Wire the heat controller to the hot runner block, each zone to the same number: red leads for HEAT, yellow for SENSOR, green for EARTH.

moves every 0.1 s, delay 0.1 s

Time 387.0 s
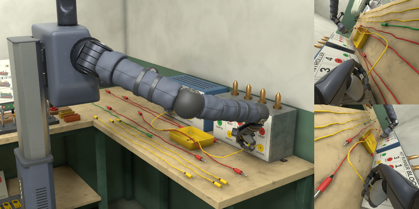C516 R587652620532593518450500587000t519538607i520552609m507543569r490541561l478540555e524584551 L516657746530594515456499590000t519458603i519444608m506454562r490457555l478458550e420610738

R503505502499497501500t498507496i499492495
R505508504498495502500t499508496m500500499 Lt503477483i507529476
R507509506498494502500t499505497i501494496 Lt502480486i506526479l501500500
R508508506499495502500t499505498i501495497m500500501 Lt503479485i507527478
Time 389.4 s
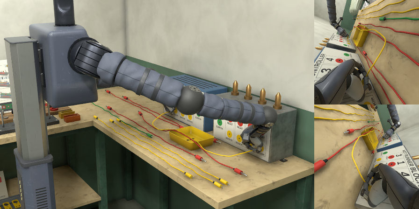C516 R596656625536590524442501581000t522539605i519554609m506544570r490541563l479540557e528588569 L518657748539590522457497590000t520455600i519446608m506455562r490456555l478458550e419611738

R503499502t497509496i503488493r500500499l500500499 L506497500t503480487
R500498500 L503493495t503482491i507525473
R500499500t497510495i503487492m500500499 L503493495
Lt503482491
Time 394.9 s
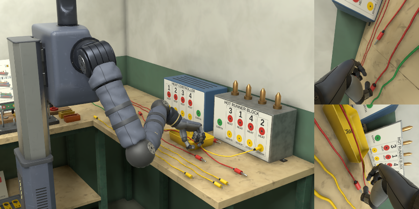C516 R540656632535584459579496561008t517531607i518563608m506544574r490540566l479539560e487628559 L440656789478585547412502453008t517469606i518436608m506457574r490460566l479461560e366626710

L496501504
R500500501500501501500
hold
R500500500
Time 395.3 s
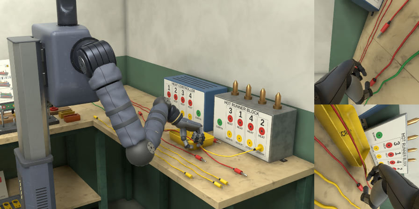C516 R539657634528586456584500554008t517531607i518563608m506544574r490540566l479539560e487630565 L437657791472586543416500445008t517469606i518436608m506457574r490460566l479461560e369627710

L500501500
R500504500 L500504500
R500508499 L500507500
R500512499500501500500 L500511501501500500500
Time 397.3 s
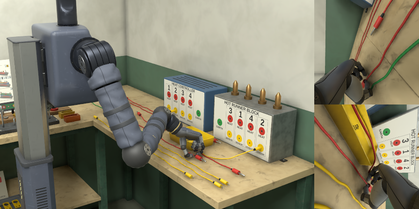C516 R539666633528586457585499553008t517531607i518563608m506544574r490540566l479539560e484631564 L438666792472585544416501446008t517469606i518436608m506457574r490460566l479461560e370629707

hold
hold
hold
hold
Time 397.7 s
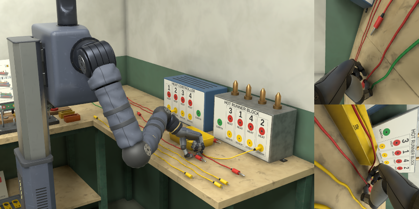C516 R539666633528586457585499553008t517531607i518563608m506544574r490540566l479539560e484631564 L438666792472585544416501446008t517469606i518436608m506457574r490460566l479461560e370629707

Rt500505500i500495500 Lt500495500i500505500
hold
Ri500495500 Li500505500
Ri500495500 Li500505500
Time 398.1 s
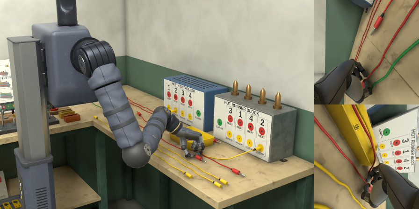C516 R539666633528586457585499553001t517535607i518559608m506544574r490540566l479539560e484631564 L438666792472585544416501446001t517465606i518441608m506457574r490460566l479461560e370629707

Rt500501500i501495500 Li501505500
Rt500501500i501494500 Lt500499500i501505500
Rt500502500i501494499 Lt500498500i501505500
Rt500503500i500497499 Lt500497500i500505499
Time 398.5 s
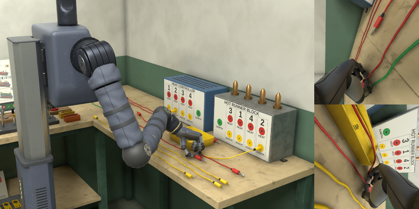C516 R539666633528586457585499553000t517536607i519554609m506544574r490540566l479539560e484631564 L438666792472585544416501446000t517464606i519446608m506456574r490460566l479461560e370629707

Rt501508495i502491494m500500499r500500499l500500499 Lt501497498i501504497l500500499
Rt502515490i503484489m500500497r500500497l501500497 Lt502485491i503515490m500500498r500499498l500500498
Rt503519487i504481485 Lt504476482i506523481m500500497r500500497l501500497
Rt503521485i503479483m500500497r500500497l501501497 Lt504473479i506525477m500500497r500500497
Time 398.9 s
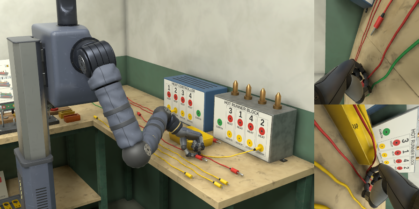C516 R539666633528586457585499553000t518538606i521552608m506544572r490540564l479539558e484631564 L438666792472585544416501446000t518462606i519449608m506456573r490460565l479461559e370629707

Rt502518488i503482486m500500497r500500497l501500497 Lt504476483i505521482m500500497r500500497l501499497
Rt502514491i503485490m500500497r500500497l500500498 Lt503480487i504518486m500500497r500500497
Rm500500497r500500497l500500498 Lt502483490i503515489m500500497r500500497l500500498
Rm500500497r500500497l500500498 Lt502486492i503513491m500500497r500500497l500500498
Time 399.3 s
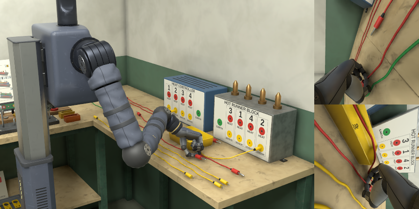C516 R539666633528586457585499553000t517538606i519552608m506544568r490540560l479539554e484631564 L438666792472585544416501446000t517461606i520449607m507456568r490460561l479460555e370629707

Rt502515491m500500497l500501498 Lt502489494i502511493m500500497l500500498
R500499500m500500497r500501498l500501498 L500499500t501491496i501509495m500500497r500499498l500499498
R500496499m500500497r500501498 L500496499t501494497i501506496m500499499l500499499
R500491499500499500500m500501498l500501499 L501491498500501500500t500496498i500504497m500500502r500499501l500499501
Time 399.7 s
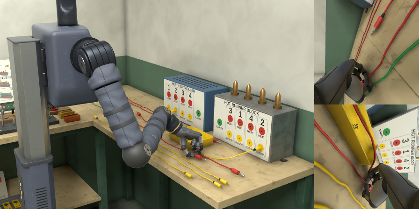C516 R539666633528586457585499553000t517538606i519552608m506544565r490541558l479540552e484631564 L438666792472585544416501446000t518461606i520449608m507456565r490459559l479460553e370629707

R501484497500498500500r500501499e508495495 L503483495500503500500m500500503r500499502l500500502
R503475495500496501500m500501499l500501499 L505473491500505500500t501495498i501505497m500500503r500500503l500501502
R505466493500493501500r499501499 L507465486499507501500
R506460490500491501500r499501499 L510458482499509501500t501494497i501506496
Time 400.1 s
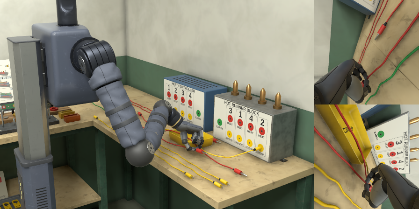C516 R540657632529586458582500557000t517538606i519552608m506545563r490542557l478542551e486629561 L439657789474585545413500450000t517462607i519449608m507456568r490459561l478460555e368627709

R507457489500489501500r499501499 L513456480499511500500
R509458488500488501500 L516458479499513500500t501493497i501507496
R514464487500486501500r500501500 L521464479499516500500t501493496
R521472487500482501500 L528472479498520500500t502492496i502508495
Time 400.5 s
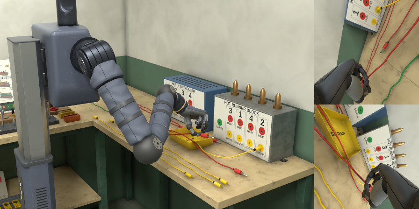C516 R544640627535586464571501570000t517538606i519552608m506545563r489542556l478542551e493623554 L446639780482586548406499467000t517462607i519449608m507456568r490459562l478461555e365623716

R528479485500479501500t502516490i503484488 L535479479498523501500
R535486484500476502500t503519487i504481485 L540486479498526501500t502491495i502509494l501500501
R538491484500474502500t504522485i505479483 L542492479498528500500t502490495i502510494m500500501e518490524
R537494485501473502500t504525482i505477480 L542496477498528500500t502490494i502510493e521492520
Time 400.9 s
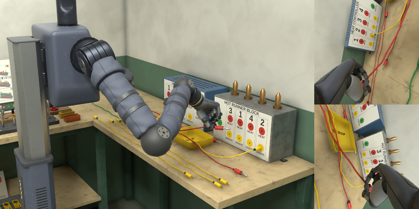C516 R557631622543587476544502590000t518538606i519552608m506545563r490543556l478542551e500610541 L462631771499587550400498502000t517462607i519449608m507456568r490459562l479461556e368617727

R533497486501472502500t505527479i507475477 L542499474497528500500t502489494i502511493e523493518
R529501488501471502500t505529476i507473474 L540503470497529500500i502511492e524495515
R525506491501471503500 L538507468498529500500t502488493e526498511
R522508493501471503500 L537509467498528500500t502487493i502512492m500500499r500500499l500499499e530501507
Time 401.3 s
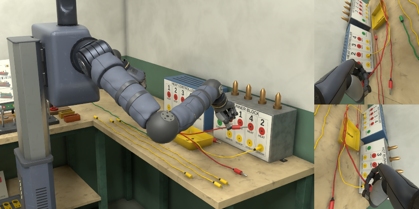C516 R571631617547588496504503600000t517539606i519552608m506545563r490543556l478542551e505596531 L480631759518588543410497543000t517461606i519449608m507456569r490459562l479461556e378614735

R520510496501471502500 L537510469497527500500t502487492i503512491
R518510498501472502500i508472473 L536510471497525500500t502486492i503513491
R517509501501475501500 L533509475498521500500i503513490
R515508503501479501500t506528476 L528508481499518500500t502485491i503514490
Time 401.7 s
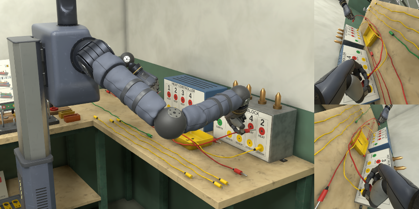C516 R579635616541590515463501593000t517540606i519553608m506545563r490543556l478542551e510595536 L497635746532590531433498574000t517461606i519449608m507456568r490459561l479460555e392614738

R512507503500484501500t505526479i507474477r500501499 L522506486499514499500i503514489
R508505503499490500500t504523483i506476481m500501498r500501498l500501499 L516504490499509499500t502484490i503515489m500500499r500499499l500500499
R505503502499494500500t503519487i505479485 L509503494499506500500m500500498r500499498l500500498
R502501500500497500500t503515490i504483488 L504501497i503515489m500500497r500500497
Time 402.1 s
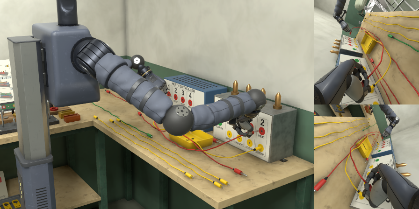C516 R584638618536590524445500583000t517539606i519552608m506546561r490544555l478542550e516596547 L506638740537590524447500585000t517461606i520449608m507456568r490459560l479460554e403615738

Rt503515491i504484489 Lt502484490m500500497r499499497l500499498
Rm500499501 Lm500500497l500499498
Rr500500501l501499501 Lm500499498r500499498
Ri504484488 Lm500499498
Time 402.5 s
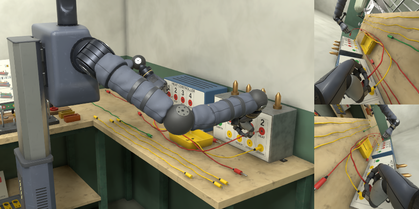C516 R584638618536590525443500582000t517538606i519552609m507545561r490544555l478543550e517596548 L506638739537590523449500586000t517461606i519449608m507456564r490458557l478459552e405615738

Rm500500501 Lr500499499
R501500501 L501500501
R503501502 L502500502499502501500
R505501503500501499500 L505501503498503502500
R507501505 L507501505498503503500
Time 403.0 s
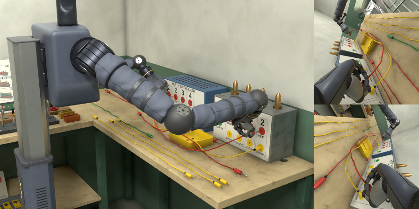C516 R585638619536590525444500583000t517538606i519552608m507545562r490544556l478542550e517596549 L507638740537590521450500587000t517461606i519449608m507455563r490457556l478459551e406614738

R508501506 L508501506
R508501505 L507500505500501501500
R507500504 L506500503
R505500503 L504500503
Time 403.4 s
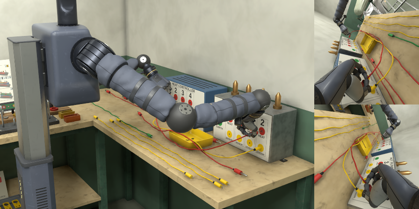C516 R589639621537590524444500583000t517538606i519552608m507545562r490544556l478542550e519596553 L510639742535592519452500588000t517461606i519449608m507455563r490457556l478459551e411613738

R503499502 L502499502
hold
L500500500
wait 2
R503500502 L503500502
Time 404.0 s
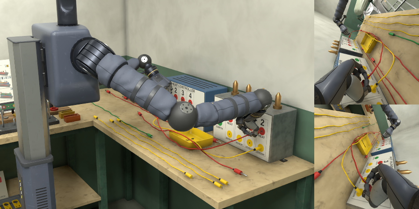C516 R590639622537590524444500583000t517538606i519552608m507545562r490544556l478542550e520596555 L511639743535592519452500588000t517461606i519449608m507455563r490457556l478459551e412612738

R506500504 L506500504501500499500
R511500507 L511500506
R515499510t503519488i505481486 L515500509501500498500t503481487i504517486
R517501511t503522485i505479483 L517501511501500498500t504478485i505520484
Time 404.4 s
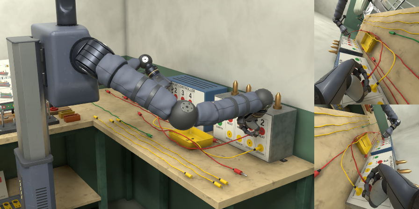C516 R592638622537590524444500583000t517538606i519552608m507545562r490544556l478542550e521595558 L513638744536591520452500588000t517461606i519449608m507455563r490457556l478459551e414612738

R518500511501501499500t504524483i506477481 L517501512502499497500t504476483i505522482
R515500509t505527480i507475478 L515501510t503479486i504519485m500500501
R510500506t505529476i507473474 Lt503481488i504517487r500501501
R507499504t505530475i507472473 L506500504t502484491i503515490m500501502r500501502l501500501
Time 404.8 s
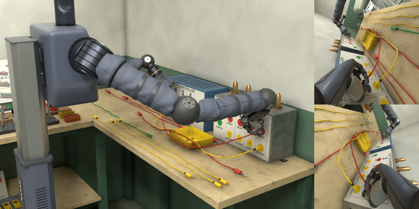C516 R594639624537590524445500583000t518539606i519552608m507545562r490544556l478542550e524594563 L516639746538590521452500588000t517461606i520449608m507455563r490457556l478459551e417611738

R504499503 L504500502t502487493i503512492m500501503r500501502l501501502
R503499503 L503500502t502490495i502510494m500501503r500501503l501501503
R503499503 Lt501493497i501507496m500500503
Lt501494497i501506496m499500503r500501502l500501502
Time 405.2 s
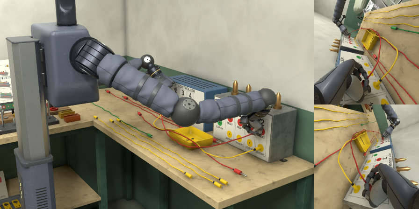C516 R594639624537590524445500583000t518540606i519553608m507545562r490544556l478542550e523595562 L516639746538590521452499588000t517461606i519449608m507456566r490458559l479459553e416612738

Lt501493497r500500502
Lt500492496i500507495m500500502l500500501
Li502508495r500500501
L502501501t502491495i502509494
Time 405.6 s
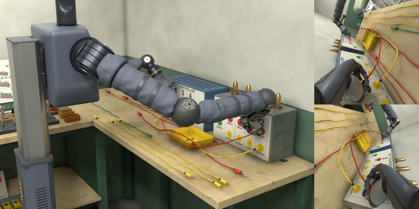C516 R594639624537590524445500583000t518540606i519553608m507545562r490544556l478542550e523595562 L516638746538590521452499588000t517462606i519449608m506456569r490459561l478460555e416612738

hold
Lt502489495i502510494
hold
Lt502488494i502511493
L501501501t502488493i502511492m500500499r500500499
Lt502487493i502512492
Lt502487492i502512491
Lt502486492i503513491
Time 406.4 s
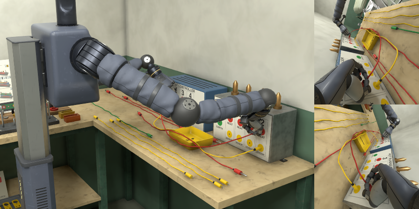C516 R594639624537590524445500583000t518540606i519553608m507545562r490544556l478542550e523595562 L516638746539590522452500588000t517461607i520449608m507456569r490459561l478460556e416612738

Lt502485491i503513490l500500499
Re504491497 Li503514490m500500498r500499498
Re506485494 Ll500499498
Rt505528477i507472474e506484494 Lt503484490i504515489m500500497r500499498
Rt504526479i506474477m500500501r500499500e506484494 Lt503483489l501499498
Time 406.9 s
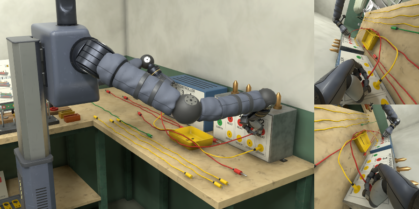C516 R594639624537590524445500583000t518540606i519553608m507545562r490544556l478542550e524592560 L516639746538590522452499588000t517461606i519449608m507456567r490458559l478459554e416611738

Rt504523482i506475480r500499501l500500501e507483495 Lm500499498r499499498
Rt503521485i505477483m500499502e506484497 Lt503484490m500499498r499499498l500499498
Rt503519487i505480485r500500502l501499502e506484498
Rt503517489i504482487m500499502e506484499 Lt503482488i504517487r500500499
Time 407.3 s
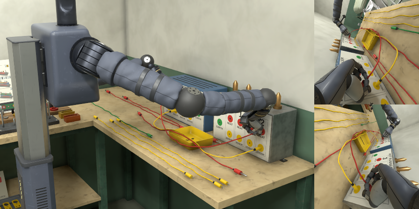C516 R594639624537590524445500583000t518539606i519552608m507545564r490543557l478542551e526585557 L516639746538590522452500588000t517461606i519449608m507455564r490457557l478458552e416612738

Re506484500 Lt503481488m500500499r500500499
Re505484500 Lt503483490i504515489
Rm500500502r500499501l500500501e505487502 Lt503484490
R503499502t501510494i502491493m500500504r500500502l501499503 L503500502t502491494i502507494m500501503r500501502l500500501
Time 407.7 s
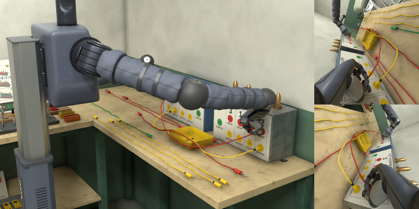C516 R594639625537590524445500583000t518539606i519552608m507544565r490543558l479541553e528579555 L516639746539590522452500588000t517461606i519449608m507455563r490457556l478458551e416612738

R502499501t501499499i500503498m500500504r500498506l500499503 Lt501501498i500495498m500501505r500501504l501502505
Rt500493500i499510499r500500504l501498504 Lt501507500i499489500m499501506r500502505
R500498500t500492501i499510500m500500502r499500503 L502498501t500508501i498488501r500501504
R497497499m500500502r500500502l500499502 L498496500i499492501m500500502l500500502
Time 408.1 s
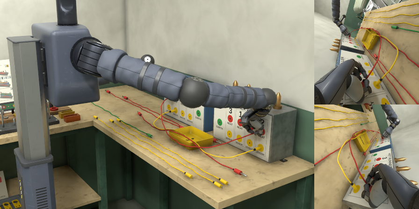C516 R595639625537589525445500583001t518535606i519559607m507544569r490541563l479539557e528577555 L517638746538590522452500588001t518465606i519442607m506456569r490459561l479460556e416611738

R494494499500501500500t500498501i500502501m500500505l500500502 L494493500500499500500t500502500i500498500m500500502r500500502l500500502
R489489503500503500500 L489489501500496500500m500500502r500500502
R482487509500506500500i500499500r500499501 L483487504500493500500t500499500m500500504r500500502l500500502
R472487516500509501500 L475487509501489500500r500500502
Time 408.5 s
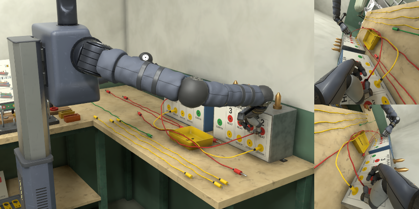C516 R592635625538590523447500585007t518531607i518563608m507544574r490541565l479539559e527576552 L514635747537590523448499586007t518469606i518437608m506457571r490459564l478460558e414611739

R463490522500512500500r500499501e493486478 L468491513501485500500
R456496526500515500500t500501499 L463497516501482499500m500500501l501501501
R454501528500516500500 L462502518501481499500r500501501
R456506528500515501500 L465506517501482500500
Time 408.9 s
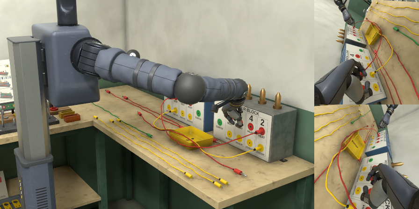C516 R576632635542590515465501594006t518532607i518562608m507544575r490540566l479539559e524570543 L499632753532589533430499571006t517468606i518437608m506457574r490459565l479461559e399612741

R459509526500514501500 L468509516501483500500
R460512526500514501500 L469510515501484500500e466503491
R459511527501515500500 L467510516501483500500
R457512527501516500500 L465511517501482500500
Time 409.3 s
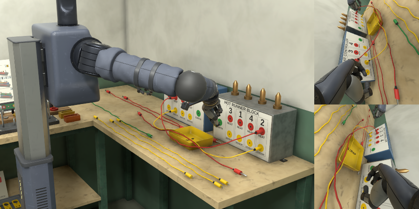C516 R557636646543590506485501599006t518532606i518562608m507544575r490540566l479539559e525569544 L485636760523589541414498551006t517468606i518437608m506457574r490460566l479461560e383612738

R454512530500518500500 L462512519501480500500
R451513533500519500500 L458513520501479500500e468505478
R449513535501520499500 L457514522502478500500
R447514535501520499500 L457515522502477500500
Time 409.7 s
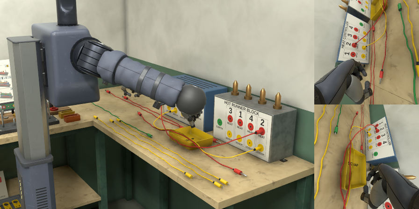C516 R537642658543590495511500599006t518532606i518562608m507544575r490540566l479539559e526583556 L467641768510588547403498523006t517468606i518437608m506457574r490460566l479461560e368613731

R447514534500520500500 L457514522502477500500
R448514534499519500500e484538568 L456514522501477500500
R449515535499519499500e477534569 L458514523501478500500
R451515535500519499500e469530567 L460514523502478500500
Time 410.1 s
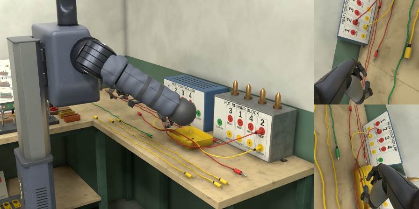C516 R513648673540590483539500592006t518532606i518562608m507544575r490540566l479539559e522601582 L447647778494587549401499489006t517468606i518437608m506457574r490460566l479461560e358617719

R457514535500518500500 L465514525502478501500
R463513535500517500500 L470514526501479501500
R471512533500514500500e466510549 L478512525501482500500
R479510530500512500500e474500542 L484510522501485500500
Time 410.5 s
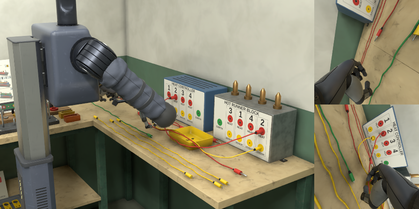C516 R495654687534590473562500578006t518532606i518562608m507544575r490540566l479539559e507612608 L432653789479586546409499459006t517468606i518437608m506457574r490460566l479461560e358622710

R486507522500509500500 L490507516501489500500
R491504514500505500500 L494505510501493500500
R496502506500502500500 L497502505
R499500502
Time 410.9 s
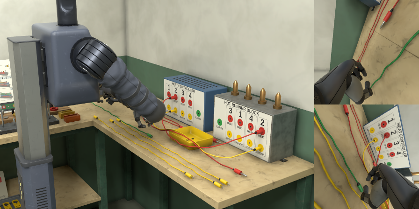C516 R489657696531590469571500571006t518532606i518562608m507544575r490540566l479539559e497613622 L427656795472586543416500446006t517468606i518437608m506457574r490460566l479461560e362625709

hold
hold
R500504500
R500508500
R501512500500501500500
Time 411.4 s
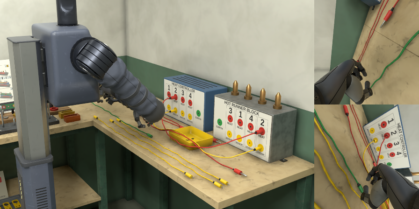C516 R489658696531590469571500571006t518532606i518562608m507544575r490540566l479539559e496613623 L427656795472586543416500446006t517468606i518437608m506457574r490460566l479461560e362625709

R500514501
R500516501
R500514501
R500510500
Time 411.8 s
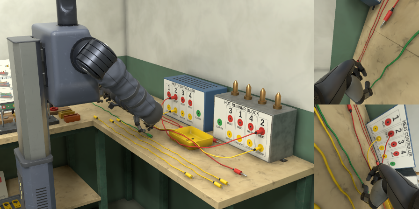C516 R489664696531590468572500570006t518532606i518562608m507544575r490540566l479539559e494615622 L427656795472586544416500446006t517468606i518437608m506457574r490460566l479461560e362625709

R500505500501500500500
R500502499
hold
hold
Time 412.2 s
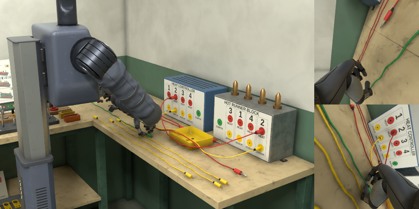C516 R489666696531590469572500570006t518532606i518562608m507544575r490540566l479539559e493615622 L427656795472586544416500446006t517468606i518437608m506457574r490460566l479461560e362625709

R500500500
Rt500503500i500496500
Rt500504500i500495500
Ri501495500
Rt500503500i501495500
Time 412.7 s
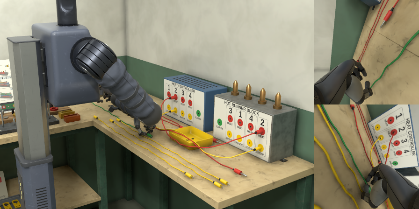C516 R489667696531590469572500570001t518535606i518558608m507544575r490540566l479539559e493615622 L427656795472586544416500446006t517468606i518437608m506457574r490460566l479461560e362625709

Ri501495500
Ri500495500
Rt499497500i500495499
Rt500497500i501495499
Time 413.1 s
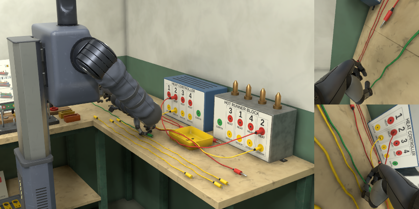C516 R489666696531590469572500570000t518536607i519553608m507544575r490540566l479539559e493615622 L427656795472586544416500446006t517468606i518437608m506457574r490460566l479461560e362625709

Rt501512494i502489493m500500498r500500499l500501499
Rt503523486i504482485m500500497r500500497l500500498
Rt502519489i503485488m500500497l501500497
Rt501516491i502486490m500500497r500500497l501501497
